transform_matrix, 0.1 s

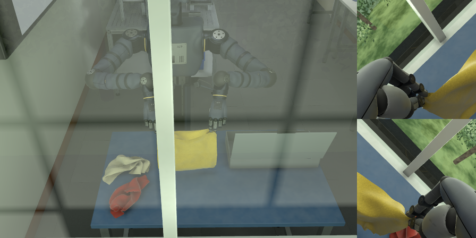R 590 -55 279, 0 0 -100, 97 24 0, 0, tips 14 41 124, 23 48 125, 6 45 123, -10 43 56, -22 42 51. L 574 190 280, 0 0 -100, -99 14 0, 0, tips 16 -45 123, 25 -52 126, 5 -43 122, -10 -43 56, -22 -42 51. Base. Camera 1815 107 1272, -80 -4 -60, -4 100 -2
right matrix: -0.245 0.970 -0.002 0.590 0.970 0.245 0.001 -0.055 0.002 -0.002 -1.000 0.279; gripper: 0.000; thumb: 0.014 0.041 0.124; index: 0.023 0.048 0.125; middle: 0.006 0.045 0.123; ring: -0.010 0.043 0.056; little: -0.022 0.042 0.051
left matrix: -0.145 -0.989 0.001 0.574 -0.989 0.145 -0.003 0.190 0.003 -0.002 -1.000 0.280; gripper: 0.000; thumb: 0.016 -0.045 0.123; index: 0.025 -0.052 0.126; middle: 0.005 -0.043 0.122; ring: -0.010 -0.043 0.056; little: -0.022 -0.042 0.051
base: 0.000 0.000 0.000

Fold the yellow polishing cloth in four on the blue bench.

right matrix: -0.245 0.969 -0.001 0.590 0.969 0.245 0.002 -0.055 0.002 -0.001 -1.000 0.281; thumb: 0.018 0.069 0.111; index: 0.019 0.034 0.119; middle: 0.004 0.036 0.117; little: -0.021 0.042 0.051
left matrix: -0.144 -0.990 0.002 0.574 -0.990 0.144 -0.004 0.189 0.003 -0.002 -1.000 0.283; thumb: 0.019 -0.070 0.110; index: 0.019 -0.035 0.119; middle: 0.004 -0.035 0.117; little: -0.021 -0.042 0.052
